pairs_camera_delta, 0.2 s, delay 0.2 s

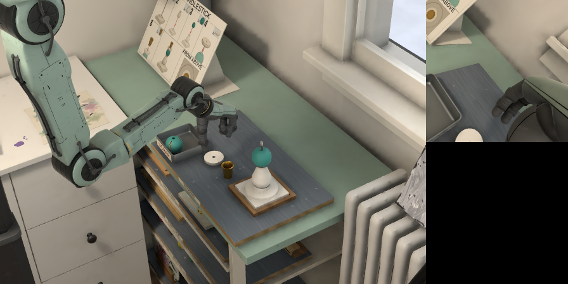R 8 -11 2033, 4 79 61, 64 -49 59, 70, tips 20 12 148, 31 100 150, 8 101 150, -13 49 80. Camera 1356, -5 -79 -62

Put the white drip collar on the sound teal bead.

position x=-7 y=+12 z=+23 rotation rx=+0.7 ry=-0.4 rz=-0.4 grip=+1 thumb thumb_x=+0 thumb_y=+0 thumb_z=+0 index index_x=+0 index_y=+0 index_z=+0 middle middle_x=+0 middle_y=+0 middle_z=+0 ring ring_x=+0 ring_y=+0 ring_z=+0
